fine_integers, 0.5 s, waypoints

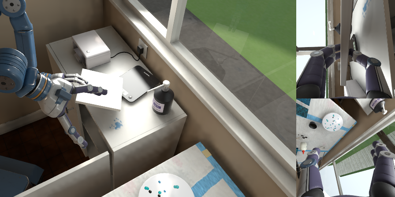R 786 27 810, 63 23 -74, -1 96 29, 126, tips 0 -75 146, 12 74 147, -12 74 147. L 586 403 460, 96 23 -17, -17 -5 -98, 10, tips 0 13 143, 12 -14 145, -12 -14 145. Camera 974 -355 1401, -8 63 -77, 97 22 9
78644,2728,80965,1190,24384,3579,12610,0,-7494,14556,1152,7383,14665,-1151,7384,14665,58621,40262,46010,-14570,11417,-9707,1007,0,1344,14332,1151,-1379,14476,-1152,-1367,14491

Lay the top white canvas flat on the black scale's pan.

78720,2743,81468,1172,24283,3623,12610,0,-7487,14560,1152,7360,14675,-1151,7360,14675,64910,48553,45328,-15486,10234,-8404,0,0,-309,13600,1152,381,13606,-1151,477,13605
